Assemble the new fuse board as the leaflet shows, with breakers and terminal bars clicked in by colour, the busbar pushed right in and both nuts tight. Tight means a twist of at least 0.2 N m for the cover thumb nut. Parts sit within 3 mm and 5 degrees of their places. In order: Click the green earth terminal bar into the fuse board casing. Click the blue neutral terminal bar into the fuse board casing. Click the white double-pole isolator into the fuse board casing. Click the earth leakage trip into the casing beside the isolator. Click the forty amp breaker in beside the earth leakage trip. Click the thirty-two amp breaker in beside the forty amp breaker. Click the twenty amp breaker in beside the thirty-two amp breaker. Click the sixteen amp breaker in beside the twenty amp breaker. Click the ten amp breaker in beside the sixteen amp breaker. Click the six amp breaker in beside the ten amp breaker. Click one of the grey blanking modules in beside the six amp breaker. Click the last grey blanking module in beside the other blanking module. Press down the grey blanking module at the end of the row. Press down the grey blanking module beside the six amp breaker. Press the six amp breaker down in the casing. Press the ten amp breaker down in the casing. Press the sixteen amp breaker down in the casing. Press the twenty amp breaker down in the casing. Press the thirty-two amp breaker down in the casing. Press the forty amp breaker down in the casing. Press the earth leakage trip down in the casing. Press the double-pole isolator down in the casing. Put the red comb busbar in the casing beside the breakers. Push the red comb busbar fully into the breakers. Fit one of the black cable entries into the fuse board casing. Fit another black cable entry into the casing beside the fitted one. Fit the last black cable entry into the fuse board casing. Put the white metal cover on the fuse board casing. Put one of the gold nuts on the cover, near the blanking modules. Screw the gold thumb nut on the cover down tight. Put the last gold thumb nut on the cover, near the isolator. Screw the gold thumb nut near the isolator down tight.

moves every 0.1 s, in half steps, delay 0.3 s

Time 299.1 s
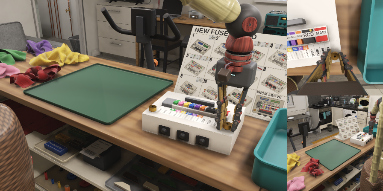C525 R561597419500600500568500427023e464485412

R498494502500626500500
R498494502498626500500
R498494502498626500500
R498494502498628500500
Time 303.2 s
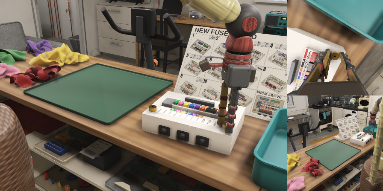C525 R561597419500600501516501401032e465485412

R496496501502374500500
R498496502502374500500
R498496500502374500500
R498494502500372498500
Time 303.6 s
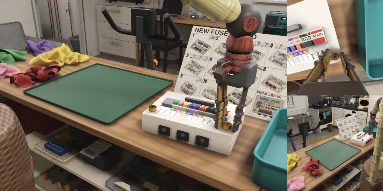C525 R561597419500600500587500451032e465485413

R496496501500372498500
R496496501500374500500
R496496501502374500500
R496496501502372500500
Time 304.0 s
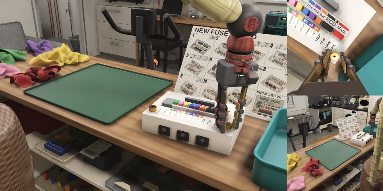C525 R561597419500600500593500537032e465485413

R496496501502380500480
R496496501500422498500
hold
R496496499500496500500
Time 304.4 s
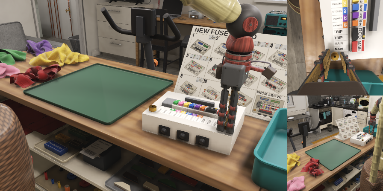C525 R561597419500600500531500595032e465485413

hold
R498496500
hold
hold
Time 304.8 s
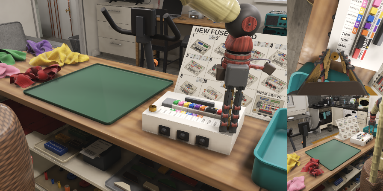C525 R561597419500600500518500598024e465485413

hold
hold
R498494500500508498500
R498496500500548498500
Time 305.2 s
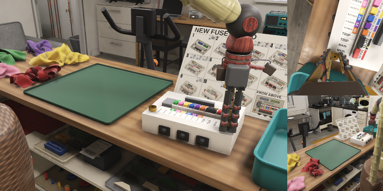C525 R561597419500600500518500598023e465485413

R498496500498594500500
R498496500498622500500
R498494500498626500500
R498494500498626500500
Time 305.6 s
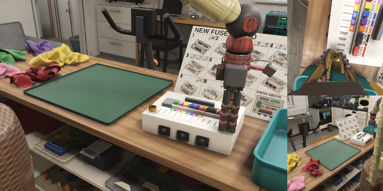C525 R561597419500600500548500587023e465485413

R498494500498626500500
R498494500498628500500
R498494500498628500500
R496496499498628500500
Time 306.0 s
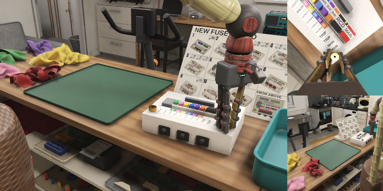C525 R561597419500600501598500518023e464485412

R496494499500626500500
R496494499500626500500
R496494499500628500500
R496494499498628500500
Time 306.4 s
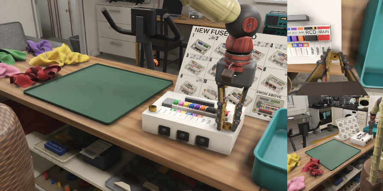C525 R561597419500600500575500434023e464485412

R496494499498628500500
R496494499498626500500
R496494501498626500500
R496494501498626500500
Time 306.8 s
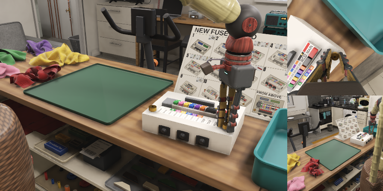C525 R561597419500600500496500400023e464485412

R496494501498628502500
R496494501498628502500
R496494501498628500500
R496494501498626500500
